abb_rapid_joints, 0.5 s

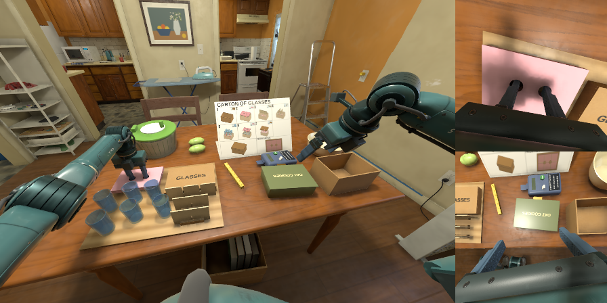R joints 72 79 -52 121 -94 88 28, 431 -335 1008, 41 9 -91, 22 -97 1, 110. L joints 72 13 -41 22 -137 90 2, 644 288 800, -1 0 -100, 0 -100 0, 46. Torso joints 329. Base. Head -9 36. Camera 116 -14 1273, 80 -13 -58, -16 -99 0
T_ROB_R: MoveAbsJ [72.4,78.9,-51.6,121.3,-94.0,88.0,27.9], vmax, fine, tool0;
T_ROB_R: g_MoveTo 110.0;
T_ROB_L: MoveAbsJ [72.5,13.1,-41.3,22.5,-136.8,89.6,2.2], vmax, fine, tool0;
T_ROB_L: g_MoveTo 45.7;
Set_torso [329.4];
Set_base [0.0,0.0,0.0];
Set_head [-9.4,35.7];

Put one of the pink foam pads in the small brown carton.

T_ROB_L: MoveAbsJ [72.4,13.2,-41.3,22.7,-136.8,89.6,2.3], vmax, fine, tool0;
T_ROB_L: g_MoveTo 23.7;
